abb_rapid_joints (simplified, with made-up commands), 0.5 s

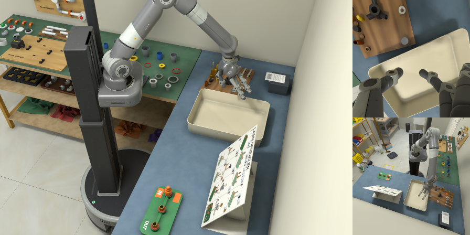R joints -29 36 -23 103 7 47 29, 625 103 164, 10 0 -100, 70 -71 7, 40, tips 0 -33 176, 30 123 159, 0 31 178, -30 125 157. Torso joints 829. Base. Camera 337 -1371 1413, 0 70 -71, 100 -1 0
MoveAbsJ [-29.1,35.7,-23.3,102.5,7.0,46.7,29.0], v10, fine, tool0;
g_MoveTo 40.2;
Set_thumb [0.0,-32.7,175.8];
Set_index [30.3,123.0,158.6];
Set_middle [0.0,30.7,178.3];
Set_ring [-30.3,124.9,156.8];
Set_torso [829.2];
Set_base [0.0,0.0,0.0];

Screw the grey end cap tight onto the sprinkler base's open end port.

MoveAbsJ [-27.3,47.9,-13.1,91.4,0.3,41.3,8.6], v300, fine, tool0;
g_MoveTo 40.0;
Set_thumb [0.0,-32.9,175.7];
Set_index [30.3,125.7,155.9];
Set_middle [0.0,30.2,178.3];
Set_ring [-30.3,125.1,156.3];
